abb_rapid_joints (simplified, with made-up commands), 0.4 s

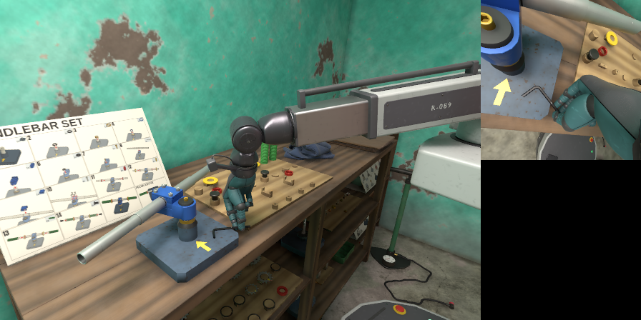R joints -63 80 140 -7 -79 73, 324 560 34, -50 6 -87, 86 -13 -50, 2, tips 16 39 122, 23 58 122, 7 54 123, -8 29 71, -17 31 63. Torso joints 687. Base. Camera -169 892 433, 78 -52 -36, -55 -83 2
MoveAbsJ [-63.1,80.5,140.2,-6.9,-79.0,72.6], v10, fine, tool0;
g_MoveTo 1.9;
Set_thumb [15.6,38.7,122.0];
Set_index [23.1,57.5,121.7];
Set_middle [6.6,53.7,123.3];
Set_ring [-8.0,29.3,71.4];
Set_little [-16.9,30.8,63.2];
Set_torso [686.9];
Set_base [0.0,0.0,0.0];

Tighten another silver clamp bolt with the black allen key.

MoveAbsJ [-63.1,80.7,139.4,-6.9,-79.2,72.6], v10, fine, tool0;
g_MoveTo 0.0;
Set_thumb [16.6,50.7,117.5];
Set_index [23.1,53.0,120.7];
Set_middle [5.6,46.7,120.4];
Set_ring [-7.9,28.0,66.5];
Set_little [-15.9,30.8,59.8];
